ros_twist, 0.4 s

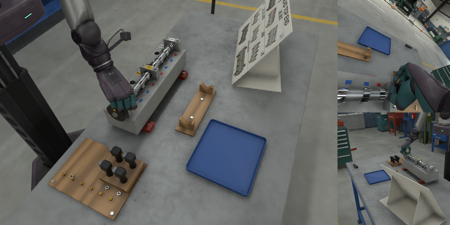R 534 25 1003, -5 2 -100, 91 -40 -5, 4, tips 19 33 106, 18 61 108, 6 43 74, -10 40 66, -21 39 60. Base. Camera 908 -360 1568, -32 56 -76, 89 45 -5

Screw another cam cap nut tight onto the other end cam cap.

twist: {linear: {x: -0.002, y: -0.003, z: 0.000}, angular: {x: 0.00, y: 0.00, z: 0.00}}
gripper: {position: 0.004}
thumb: {thumb_x: -0.009, thumb_y: -0.001, thumb_z: 0.000}
index: {index_x: 0.000, index_y: 0.000, index_z: 0.000}
middle: {middle_x: 0.000, middle_y: 0.000, middle_z: 0.000}
ring: {ring_x: 0.000, ring_y: 0.000, ring_z: 0.000}
little: {little_x: 0.000, little_y: 0.000, little_z: 0.000}
cmd_vel: {linear: {x: 0.000, y: 0.000}, angular: {z: -0.002}}
